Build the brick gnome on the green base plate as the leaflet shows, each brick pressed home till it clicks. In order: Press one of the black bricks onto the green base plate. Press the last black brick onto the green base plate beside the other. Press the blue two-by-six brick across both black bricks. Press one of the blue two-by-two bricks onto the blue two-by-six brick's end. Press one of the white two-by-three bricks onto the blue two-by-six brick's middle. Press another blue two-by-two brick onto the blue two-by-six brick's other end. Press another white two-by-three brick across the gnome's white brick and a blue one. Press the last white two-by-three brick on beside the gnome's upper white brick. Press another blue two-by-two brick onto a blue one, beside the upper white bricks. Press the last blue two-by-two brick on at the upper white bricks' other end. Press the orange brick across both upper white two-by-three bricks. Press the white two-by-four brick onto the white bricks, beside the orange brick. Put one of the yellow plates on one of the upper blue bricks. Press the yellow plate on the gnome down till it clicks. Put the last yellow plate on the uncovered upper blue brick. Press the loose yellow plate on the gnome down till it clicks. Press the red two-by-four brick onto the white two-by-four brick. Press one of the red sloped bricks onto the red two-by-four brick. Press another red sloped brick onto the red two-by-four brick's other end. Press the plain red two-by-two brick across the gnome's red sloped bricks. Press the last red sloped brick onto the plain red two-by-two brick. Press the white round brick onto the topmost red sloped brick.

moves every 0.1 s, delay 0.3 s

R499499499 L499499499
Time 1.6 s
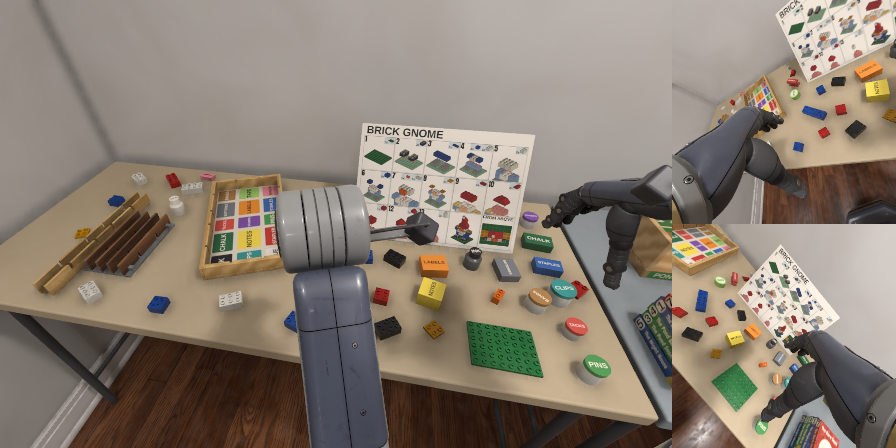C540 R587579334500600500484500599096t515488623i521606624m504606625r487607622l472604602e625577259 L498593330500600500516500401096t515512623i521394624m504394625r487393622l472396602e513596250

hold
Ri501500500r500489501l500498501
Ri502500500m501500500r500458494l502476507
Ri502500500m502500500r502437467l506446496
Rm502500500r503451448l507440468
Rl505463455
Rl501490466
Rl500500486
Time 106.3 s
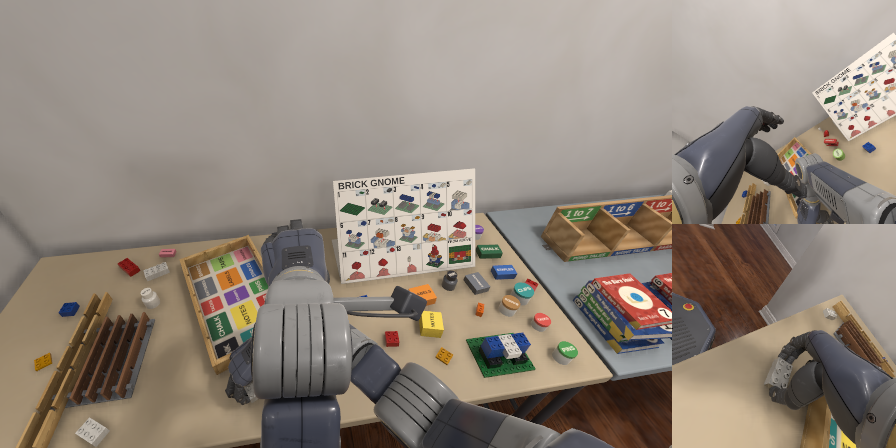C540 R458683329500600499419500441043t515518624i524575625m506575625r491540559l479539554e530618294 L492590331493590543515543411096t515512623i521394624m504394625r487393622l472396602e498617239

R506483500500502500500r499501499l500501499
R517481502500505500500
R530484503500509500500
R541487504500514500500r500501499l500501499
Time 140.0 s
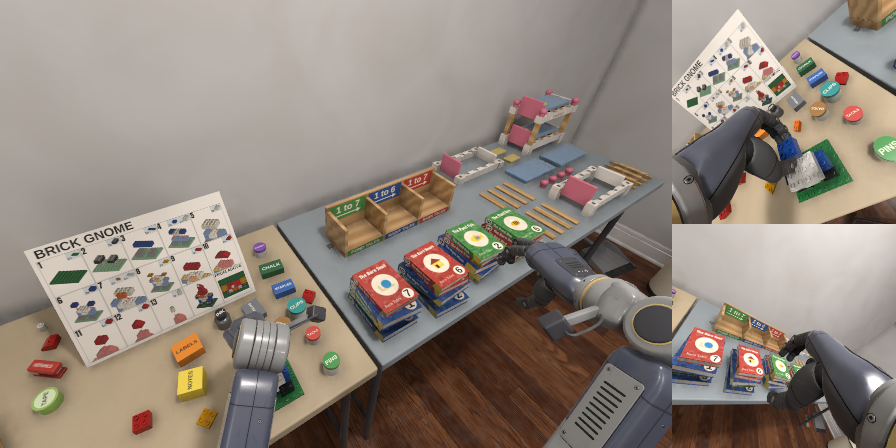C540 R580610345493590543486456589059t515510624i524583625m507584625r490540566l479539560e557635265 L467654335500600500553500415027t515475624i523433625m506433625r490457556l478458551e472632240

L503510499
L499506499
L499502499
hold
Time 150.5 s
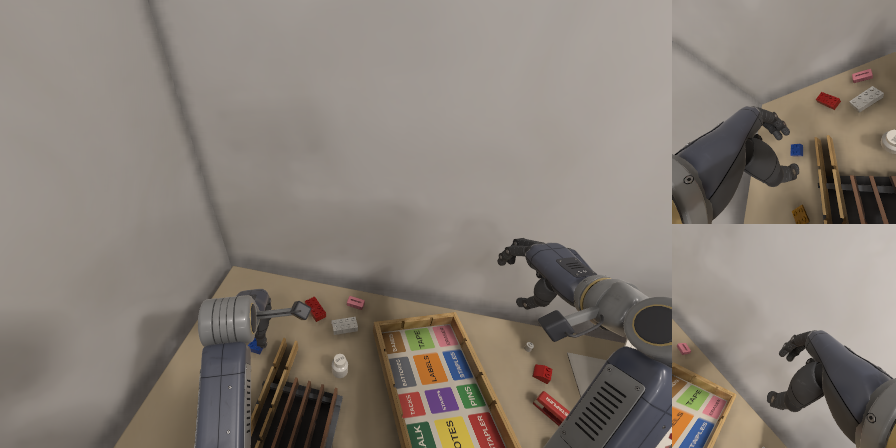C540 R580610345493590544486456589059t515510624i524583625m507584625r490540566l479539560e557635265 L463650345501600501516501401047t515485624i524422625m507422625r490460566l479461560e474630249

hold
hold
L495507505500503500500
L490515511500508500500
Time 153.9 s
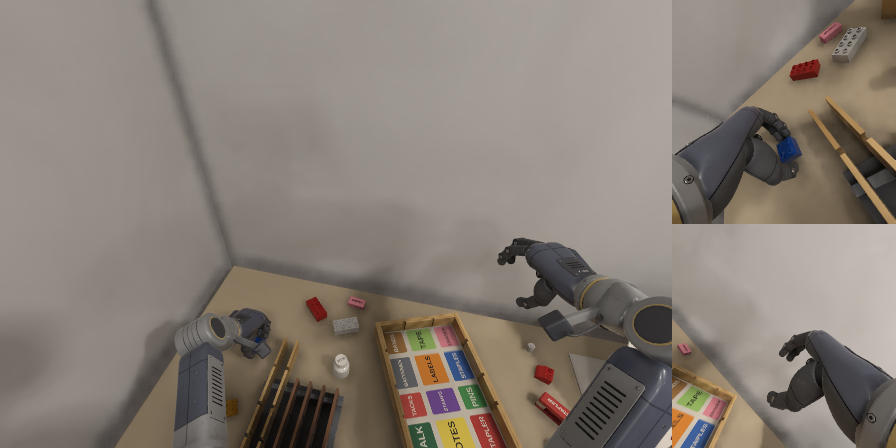C540 R580610345493590543486456589059t515510624i524583625m507584625r490540566l479539560e558634265 L453683355500600500472500404040t515481624i524426625m507426625r490460566l479461560e467630258

Lt500496500i500505500m500504500
Lt500496500i500505500m500504500
Lt500501500i499500500m500504500
Lt500497500i499502500m500501500
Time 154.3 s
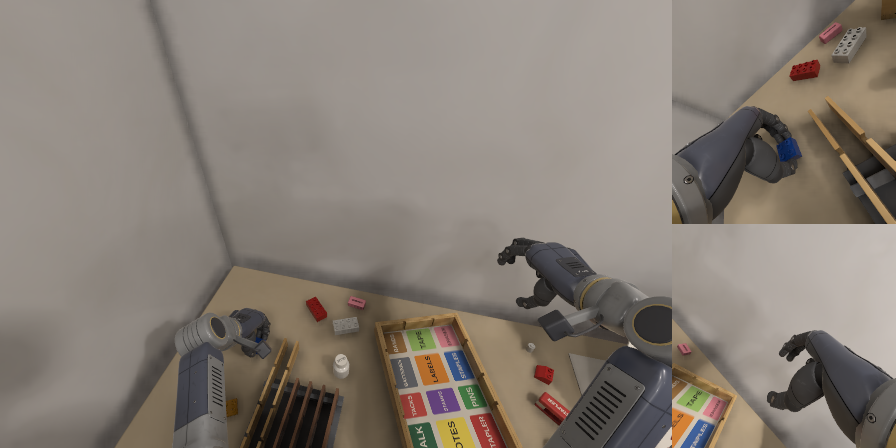C540 R580610345493590543486456589059t515510624i524583625m507584625r490540566l479539560e558634265 L453683355500600500472500404031t515477624i524432625m507430625r490460566l479461560e467630258

Lt501489498i499505499m500503499r500499498l500500498
Lt502482496i499508498m499505498r500500497l501500497
Lt502482495i499509497m499507497r500500497
Lt502482495i499511497m499508497r500500497l501499497
Lt501482495r500500497
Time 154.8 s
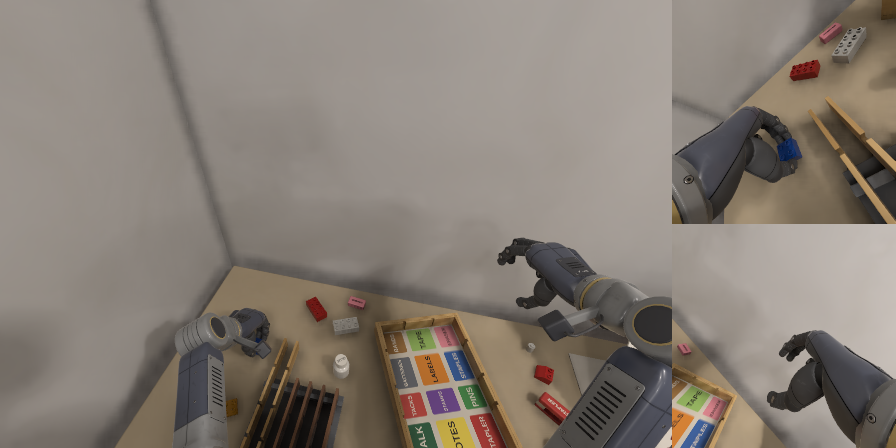C540 R580610345493590543486456589059t515510624i524583625m507584625r490540566l479539560e558635265 L453683355500600500472500404028t515476625i524434626m507433625r490460565l479461559e467630258

Lr500500497l500500498
Lr500500497l500500498
hold
L500497499r499499497l500499498
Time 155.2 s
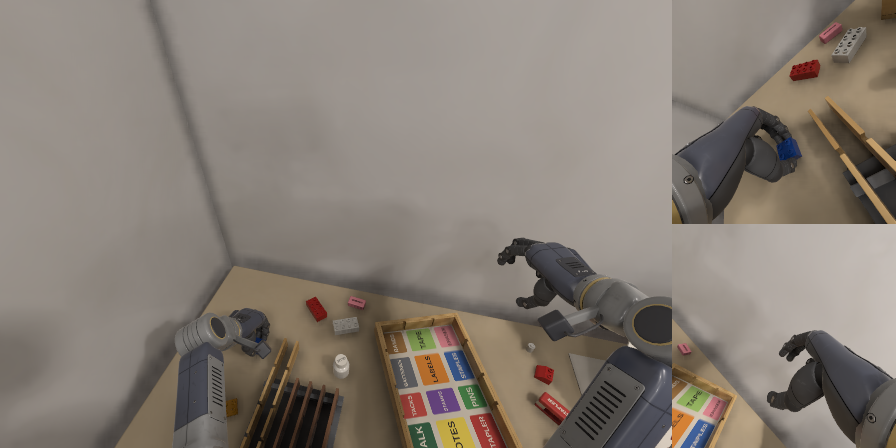C540 R580610345493590543486456589059t515510624i524583625m507584625r490540566l479539560e558634265 L453683355500600500472500404027t515475624i524434626m506433625r491460561l479460555e467630258

L500488499
L502478498500499500500
L507471495500496500500r500499499l500499499
L513468492500494500500
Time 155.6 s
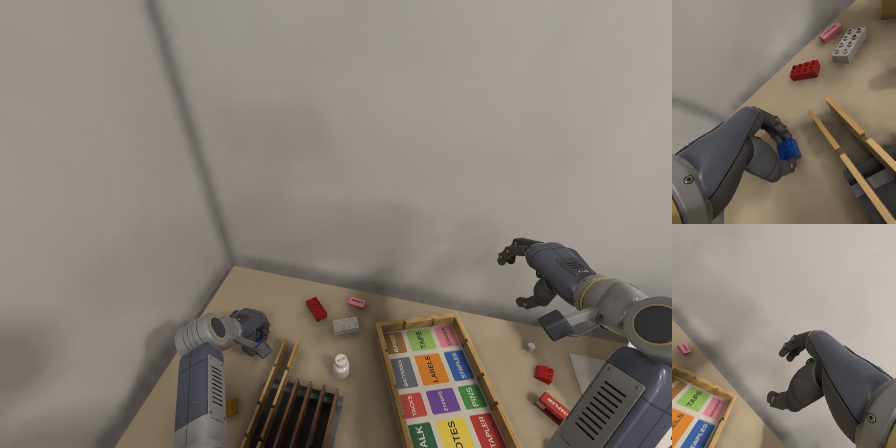C540 R580610345493590543486456589059t515510624i524583625m507584625r490540566l479539560e558634265 L453683355500600500472500404027t514475624i524434626m506433625r490460558l479460553e467630258

L522471489500492500500
L530476485499491500500r500498499l500500499
L538483482499489500500e508502479
L544489479500487500500e507502476
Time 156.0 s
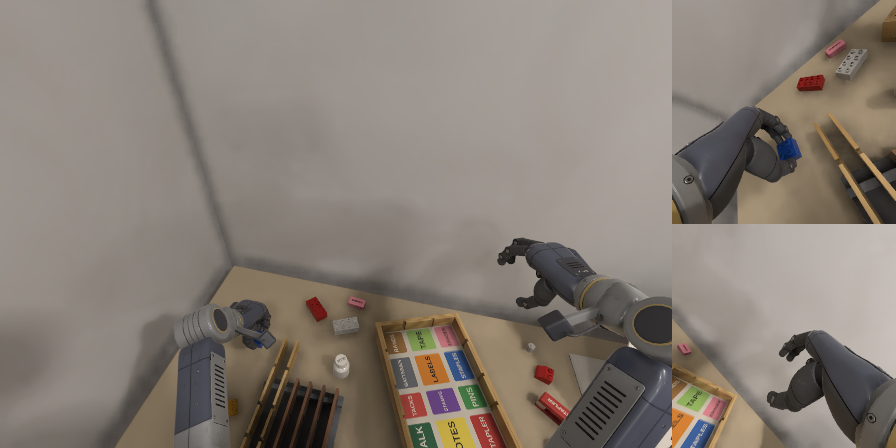C540 R580610345493590543486456589059t515510624i524583625m507584625r490540566l479539560e558634265 L456671354500600501477501403027t514475624i524434626m506433625r490459557l478458552e469630255

L546493478500486500500
L546496478500487499500
L544499480500489499500
L539500482500491500500
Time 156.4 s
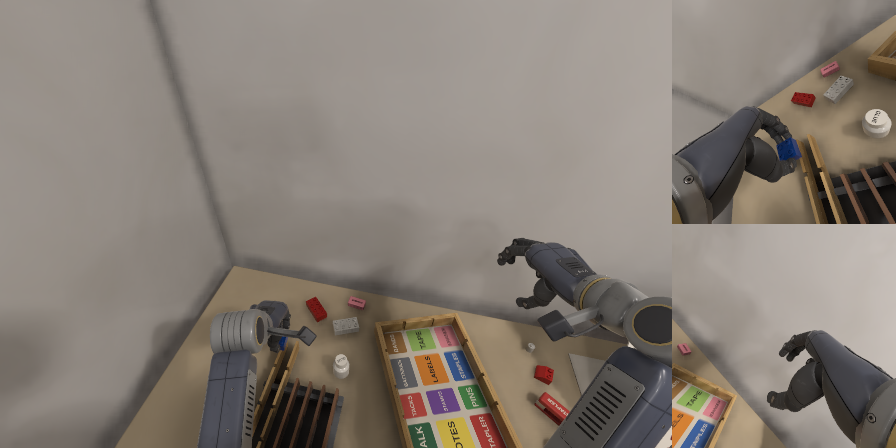C540 R580610345493590543486456589059t515510624i524583625m507584625r490540566l479539560e557635264 L473664347499600500493500400027t514475624i524434626m506433625r490457556l478458551e471632245

L530500486500493500500
L520500489499496499500
L510499494
L503499497
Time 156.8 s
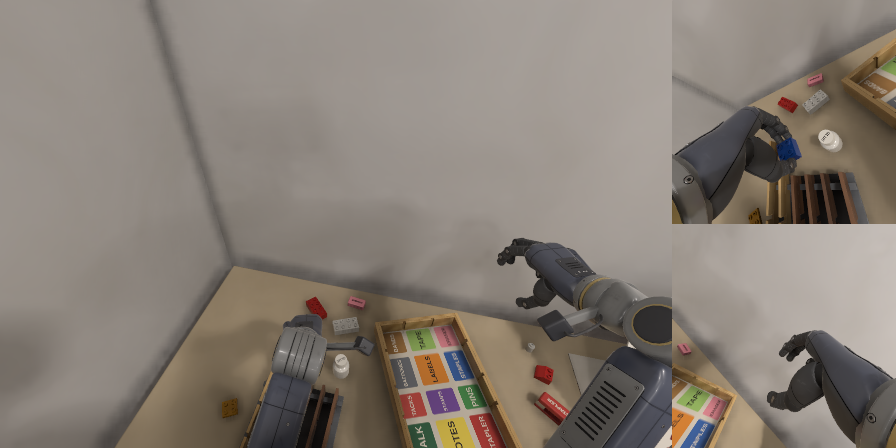C540 R580610345493590543486456589059t515510624i524583625m507584625r490540566l479539560e557635265 L492663338499600501510501401027t514475624i524434626m506433625r490457556l478458551e473632239

L500500499500500500500
hold
hold
L499499499
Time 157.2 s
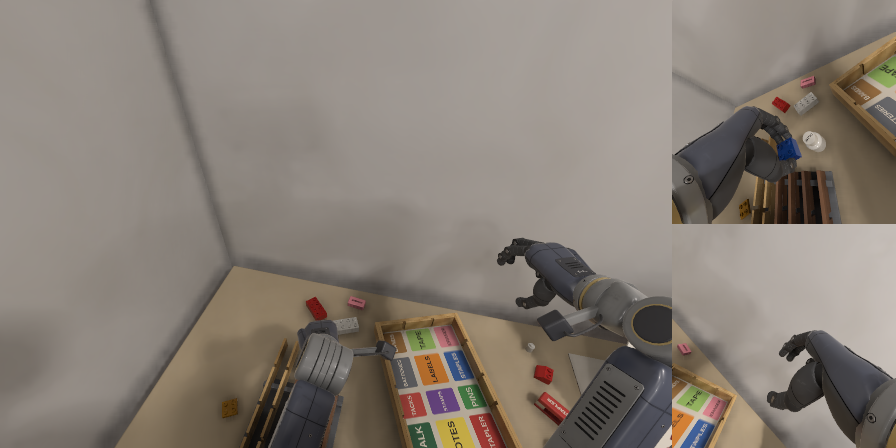C540 R580610345493590543486456589059t515510624i524583625m507584625r490540566l479539560e557635265 L497663336500600500514500401027t514475624i524434626m506433625r490457556l478458551e474631238

B497496498
B491489495
B484480492
B477472489
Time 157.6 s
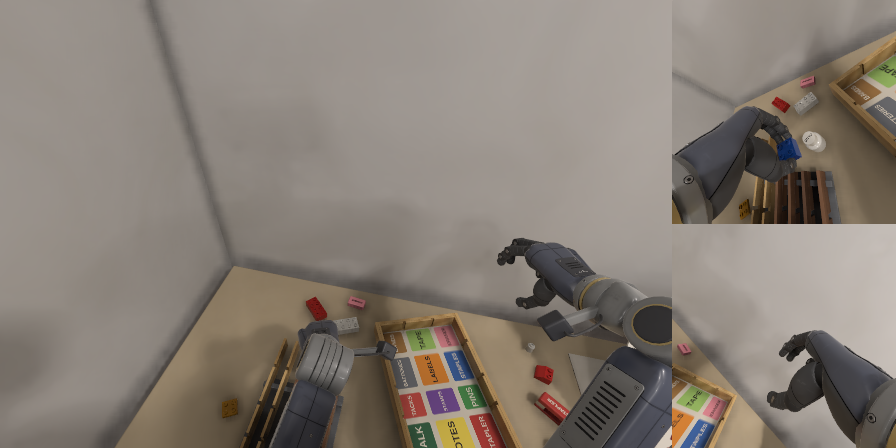C540 R580610345493590543486456589059t515510624i524583625m507584625r490540566l479539560e557635265 L498663336500600500514500401027t514475624i524434626m506433625r490457556l478458551e474631238

B471465485
B467460482
B463455481
B460452480
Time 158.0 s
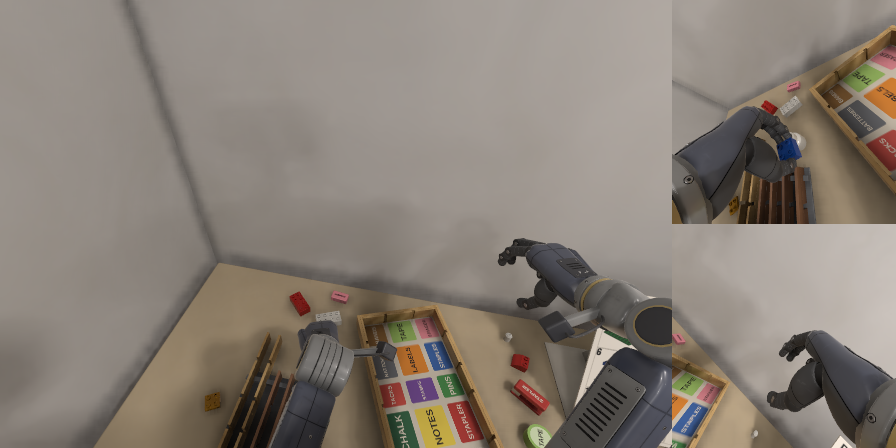C540 R581610345494590543486456589059t515510624i524583625m507584625r490540566l479539560e556634265 L498663335500600500514500401027t514475624i524434626m506433625r490457556l478458551e473631238

B458450478
B458449477
B458449478
B459451479
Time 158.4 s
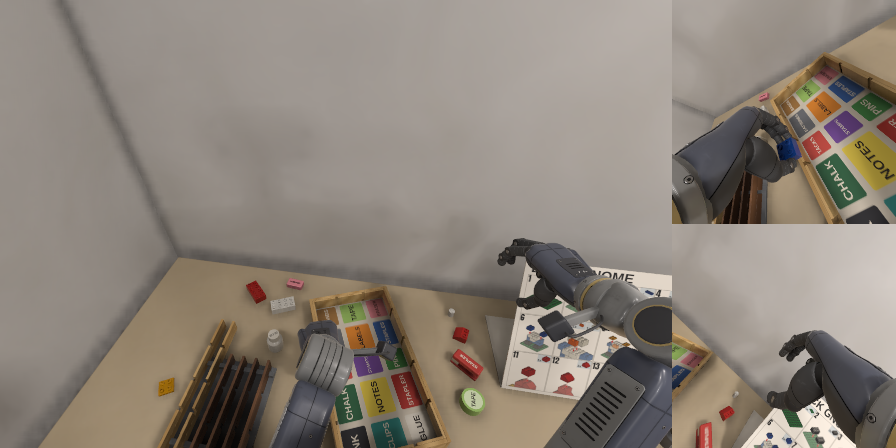C540 R580610345493590543486456589059t515510624i524583625m507584625r490540566l479539560e554635266 L498663335500600500514500401027t514475624i524434626m506433625r490457556l478458551e471631239

B461453480
B465457481
B469463484
B474470487
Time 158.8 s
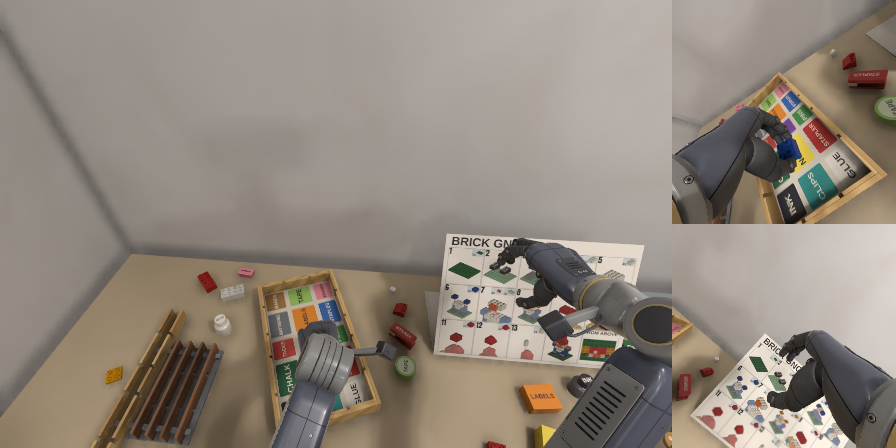C540 R580610345493590543486456589059t515510624i524583625m507584625r490540566l479539560e553635267 L497663336500600500514500401027t514475624i524434626m506433625r490457556l478458551e470631240

B480476490
B487483493
B494492496
B497496498
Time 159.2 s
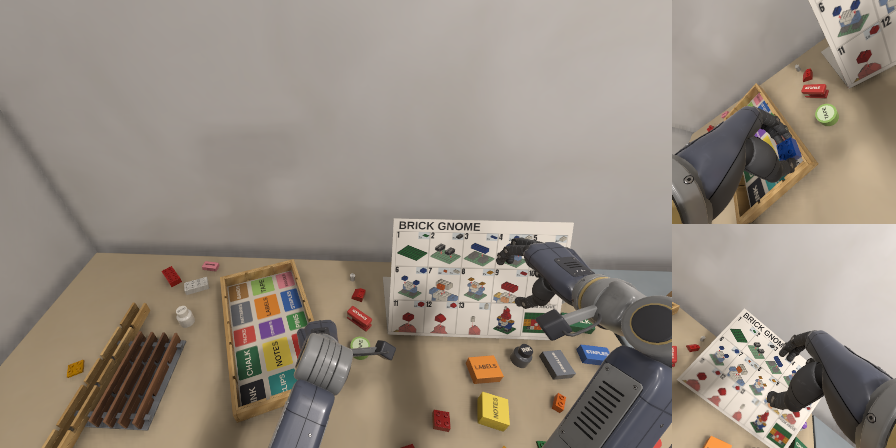C540 R579610346493590544486456589059t515510624i524583625m507584625r490540566l479539560e554635266 L497663336500600500514500401027t514475624i524434626m506433625r490457556l478458551e471631240

B495491497
B490481494
B485472490
B480464486
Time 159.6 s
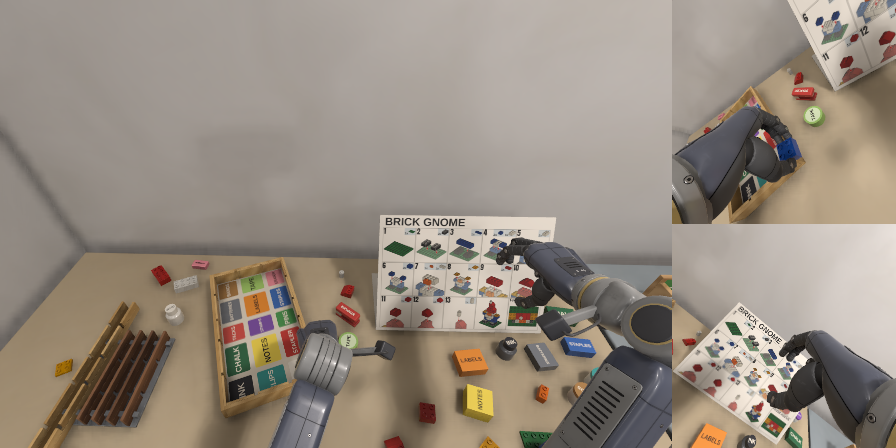C540 R580610345493590543486456589059t515510624i524583625m507584625r490540566l479539560e557635265 L497663336500600500514500401027t514475624i524434626m506433625r490457556l478458551e474631238

B475456483
B472450482
B470447481
B468444479
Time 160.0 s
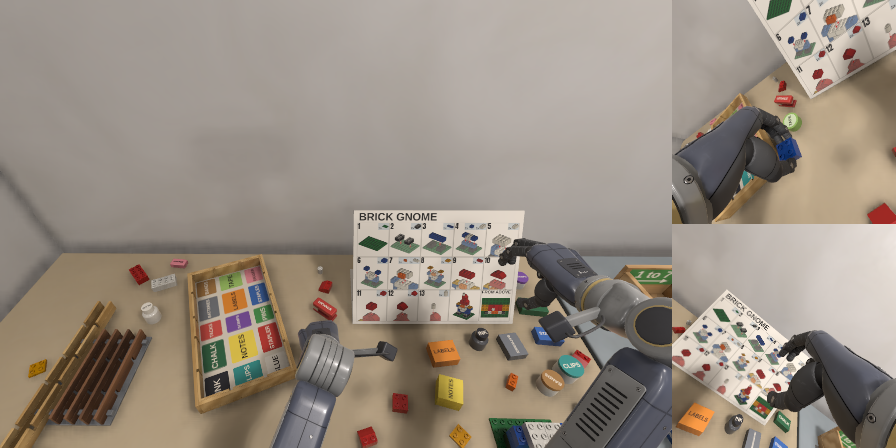C540 R581610345493590544486456589059t515510624i524583625m507584625r490540566l479539560e555635265 L498663335500600500514500401027t514475624i524434626m506433625r490457556l478458551e472631238

B467443478
B467442478
B468444479
B470446480
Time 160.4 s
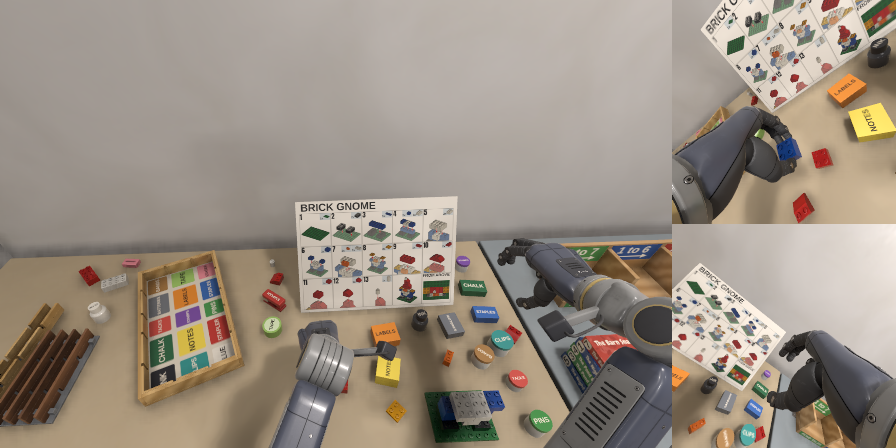C540 R580610345493590543486456589059t515510624i524583625m507584625r490540566l479539560e554635266 L498663336500600500514500401027t514475624i524434626m506433625r490457556l478458551e471631239

B472451482
B475456484
B480463486
B484471489
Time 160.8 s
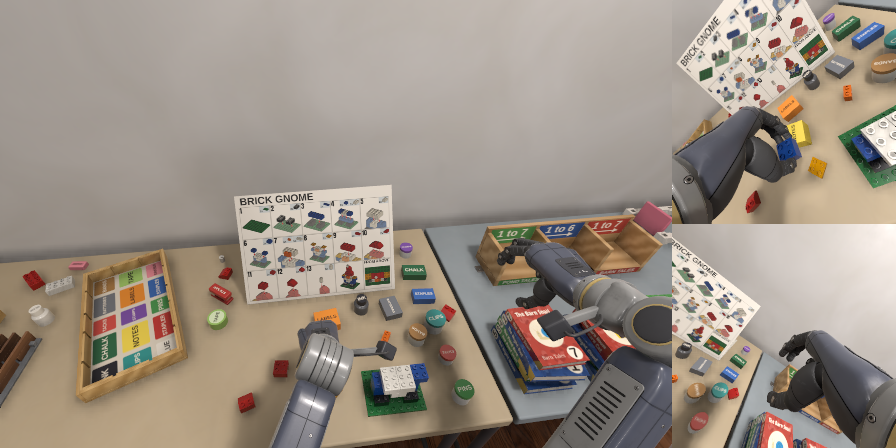C540 R580610345493590544486456589059t515510624i524583625m507584625r490540566l479539560e553635266 L497663336500600500514500401027t514475624i524434626m506433625r490457556l478458551e470631239

B489480492
B494489496
hold
hold
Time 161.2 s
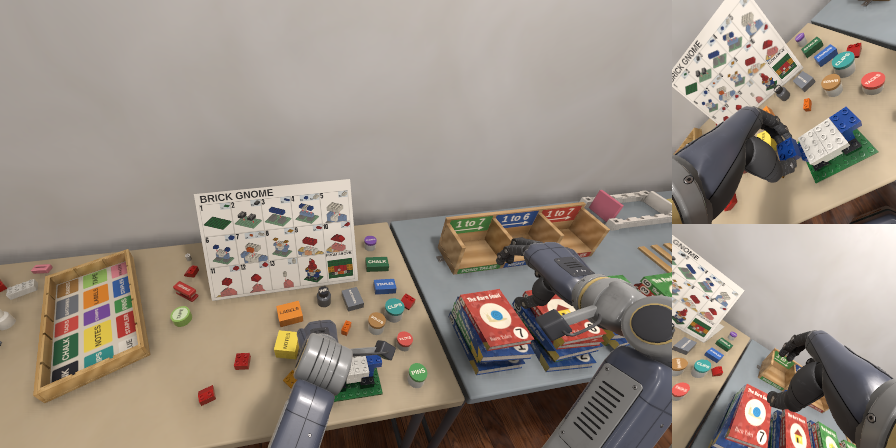C540 R579610346493590544486456589059t515510624i524583625m507584625r490540566l479539560e555635266 L496663336500600500514500401027t514475624i524434626m506433625r490457556l478458551e471631239

hold
hold
hold
hold
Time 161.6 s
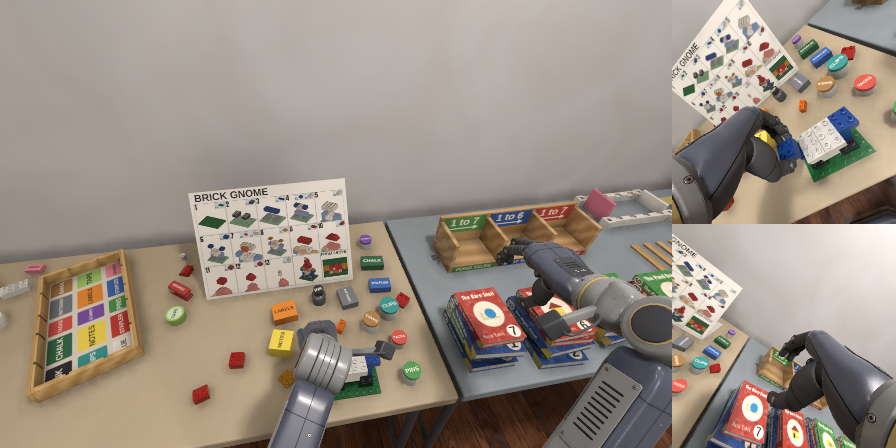C540 R580610345493590543486456589059t515510624i524583625m507584625r490540566l479539560e558635264 L497663336500600500514500401027t514475624i524434626m506433625r490457556l478458551e474631238

hold
hold
hold
L495495500500499500500
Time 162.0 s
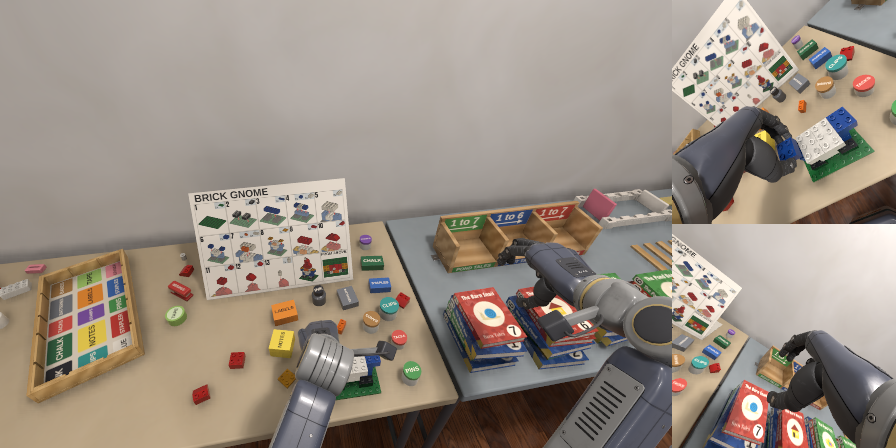C540 R580610345493590544486456589059t515510624i524583625m507584625r490540566l479539560e557635265 L497663336500600500514500401027t514475624i524434626m506433625r490457556l478458551e474631238

L492491501
L494492501500499500500
L497495500
hold
